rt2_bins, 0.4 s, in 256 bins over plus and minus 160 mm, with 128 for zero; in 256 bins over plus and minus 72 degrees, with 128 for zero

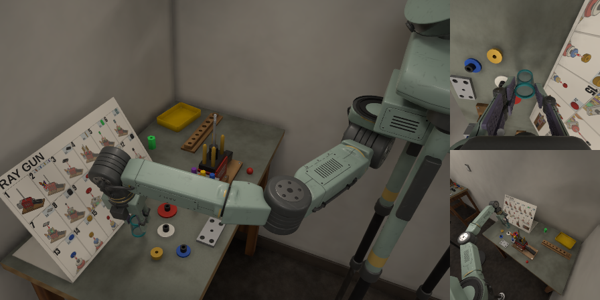R 697 398 851, 7 -29 -96, 96 27 -1, 36. Base. Camera 244 870 1571, 33 -72 -61, -89 -45 6

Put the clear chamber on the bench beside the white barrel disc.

0 128 129 111 128 128 128 186 128 128 128
